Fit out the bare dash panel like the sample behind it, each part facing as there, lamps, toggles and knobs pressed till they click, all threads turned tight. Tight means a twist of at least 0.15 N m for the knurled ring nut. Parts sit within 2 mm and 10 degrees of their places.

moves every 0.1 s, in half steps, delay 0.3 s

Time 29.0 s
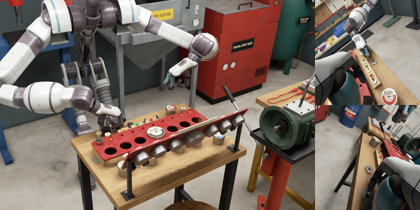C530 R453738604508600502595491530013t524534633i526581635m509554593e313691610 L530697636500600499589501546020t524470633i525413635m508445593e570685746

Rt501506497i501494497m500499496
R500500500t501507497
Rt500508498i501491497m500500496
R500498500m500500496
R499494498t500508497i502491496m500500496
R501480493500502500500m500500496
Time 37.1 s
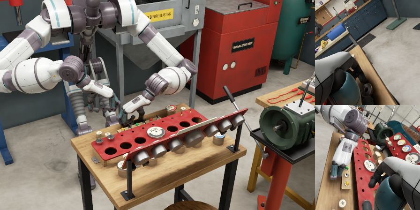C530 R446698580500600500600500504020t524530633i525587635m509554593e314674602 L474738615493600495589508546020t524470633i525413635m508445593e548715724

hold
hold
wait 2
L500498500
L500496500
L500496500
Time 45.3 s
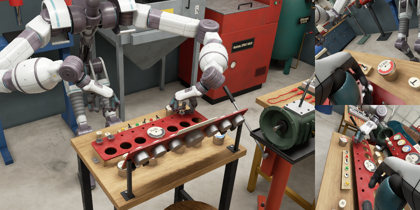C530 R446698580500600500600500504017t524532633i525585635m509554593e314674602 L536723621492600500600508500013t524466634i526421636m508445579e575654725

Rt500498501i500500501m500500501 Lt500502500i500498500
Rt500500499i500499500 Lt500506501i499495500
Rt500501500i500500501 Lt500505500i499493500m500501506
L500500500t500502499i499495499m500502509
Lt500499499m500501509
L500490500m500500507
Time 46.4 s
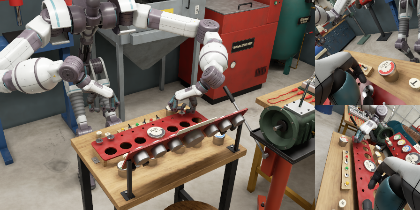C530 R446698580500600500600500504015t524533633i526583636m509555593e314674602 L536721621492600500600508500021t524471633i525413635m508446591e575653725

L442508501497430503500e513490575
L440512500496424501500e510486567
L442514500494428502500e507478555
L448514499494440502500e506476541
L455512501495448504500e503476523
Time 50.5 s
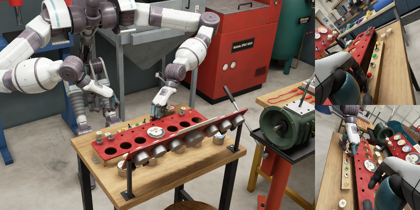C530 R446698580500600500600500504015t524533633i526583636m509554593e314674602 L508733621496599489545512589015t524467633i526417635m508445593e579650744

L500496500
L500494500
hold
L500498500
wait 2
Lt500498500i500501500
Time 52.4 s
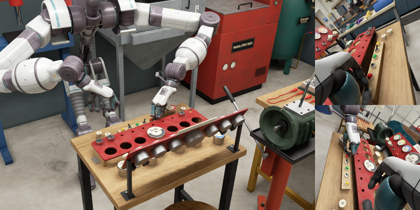C530 R446698580500600500600500504015t524533633i526583636m509555593e314674602 L508732621496599489545512589003t524459634i527427636m508446593e579650744

Lm500500496
Lt501491497i502509496m500500496
L500498500m500500496
L500494500m500500496
L500478500t501491496m500500496
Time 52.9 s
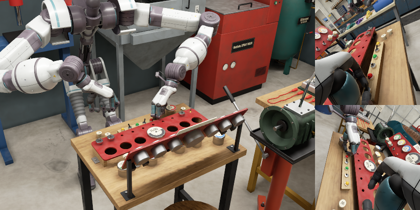C530 R446698580500600500600500504015t524533633i526583636m509554593e314674602 L508732621496599489545512589003t524460633i527427636m509445588e579650744

L500458500500498500500
L507444497502478499500m500500496
L514444497502456499500
L523456493500438500500e499506507
L525472492499430498500m500499498e499512492
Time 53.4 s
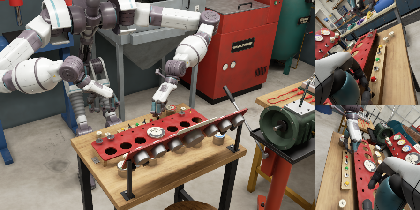C530 R446698580500600500600500504015t524533633i526583636m509554593e314674602 L509724621497599489540511591003t524459634i527427636m509445582e579648746

L526482490499426498500e498514473
L525488488499426498500
L527490487499426498500
L526496490500426496500
L527498491500426496500e486516422
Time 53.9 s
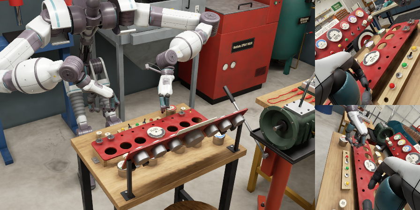C530 R446698580500600500600500504015t524533633i526583636m509554593e314674602 L516717619503599489481511597003t524459634i527427636m509444578e578650743

L528500489501426497500e480516413
L527504487501426497500e477518410
L526510490503426497500e472526408
L524514490502432495500e471526417
L520518492503444497500e473526433
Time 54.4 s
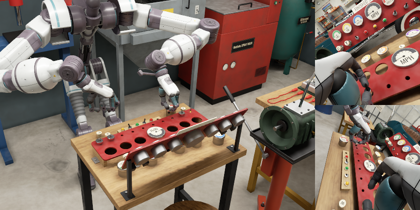C530 R446698580500600500600500504015t524533633i526583636m509554593e314674602 L522716617508599492430512570003t524459634i527427636m509444578e576654729

L511516496501468497500e484514461
L504506499501488497500e493506481
hold
hold
L500502500502500499500
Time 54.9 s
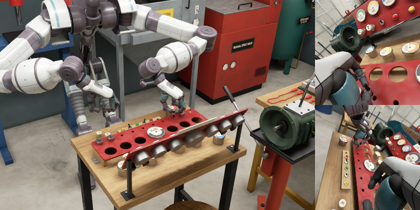C530 R446698580500600500600500504015t524533633i526583636m509554593e314674602 L527719615512599497406513532003t524459634i527427636m509444578e570660712

hold
L499502498500498500500
L497502499501492502500
L496504500501484504500
L496506500502480506500e490494476
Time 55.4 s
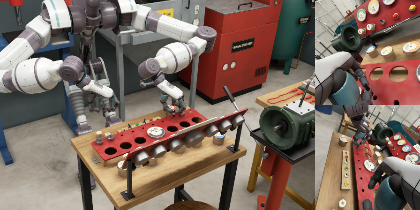C530 R446698580500600500600500504015t524533633i526583636m509555593e314674602 L527719615513599497406513532003t524459634i527427636m509444578e570660712

L496508500502478506500e493478473
L496506500501478504500e492470469
L496506500503480503500e493472473
L497502499503488503500e494474479
L500504500e497478488
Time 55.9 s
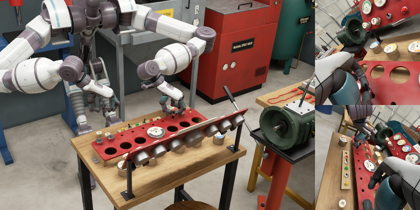C530 R446698580500600500600500504015t524533633i526583636m509555593e314674602 L526721615509600500402508515003t524459634i527427636m509444578e568658706

L501504502500500500500e500478494
L500502500e500478494
L500504500e500480496
L500504500e500482496
L500506500e500480496
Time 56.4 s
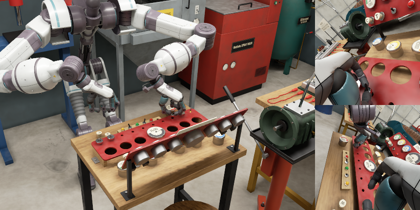C530 R446698580500600500600500504015t524533633i526583636m509554593e314674602 L526721615508600502401507510003t524459634i527427636m509444578e567653703

L500506500e500478496
L500506500e497482493
L501508502e498484494
L500508500e497484493
L500508500e497484493
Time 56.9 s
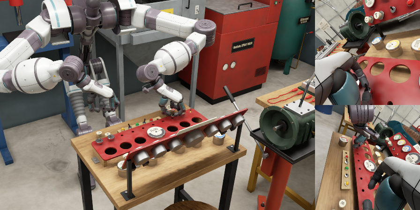C530 R446698580500600500600500504015t524533633i526583636m509554593e314674602 L525723615508600502401507510003t524459634i527427636m509444578e567647701

Le499490496
hold
hold
hold
L500502500t503484492i502515491m500500502
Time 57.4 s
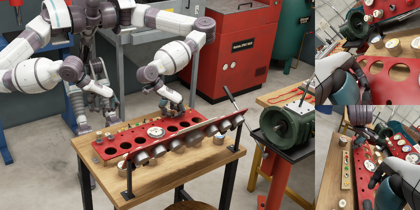C530 R446698580500600500600500504015t524533633i526583636m509554593e314674602 L525724615508600502401507510003t524459634i527427636m509444578e567644700

L500506500t504475487i504523485
L500510500t505472484i506526482m500500501
L500516500t505471484
L502522499i506527482m500500499
L503528501
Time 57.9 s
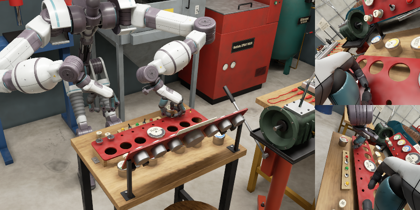C530 R446698580500600500600500504015t524533633i526583636m509555593e314674602 L525724615508600501401507510003t524459634i527427636m509444580e567644700

L503534501t504471483
L501538502
L501538502
hold
L503528501
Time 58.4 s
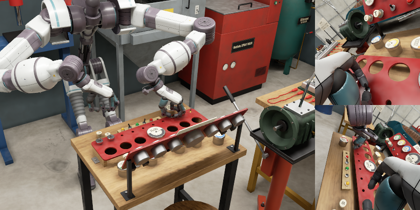C530 R446698581500600500600500504015t524533633i526583636m509554593e314674602 L525725615508600500401508510003t524459633i527427635m509444579e567645701

L503518501e499500496
L502510499
L500502500503500501500
hold
L501502502
hold
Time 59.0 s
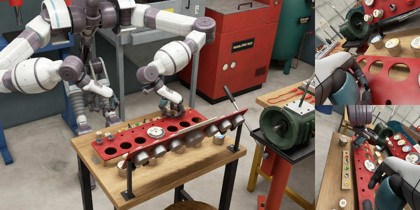C530 R446698580500600500600500504015t524533633i526583636m509554593e314674602 L525725615508600501401507510003t524459633i527427636m509444579e567644700

hold
Lt502485492i503515492
Lt500500499i500501500
Lt500501500i500499500
Lt500501500
L500502500t500501500i500498500
Lt500502500i500498500
Lt500506500i499494500m500500501
Lt500508500i499492500m500501506
Li499493499m500500507
Lt500502500m500500507
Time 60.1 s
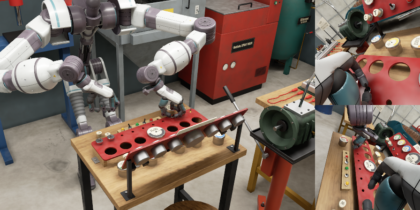C530 R446698580500600500600500504015t524533633i526583636m509554593e314674602 L525725615507600502401507510006t524461634i527425636m509444579e567644700

Lm500500507
Lm500501506
hold
Lm500500502
L500490500
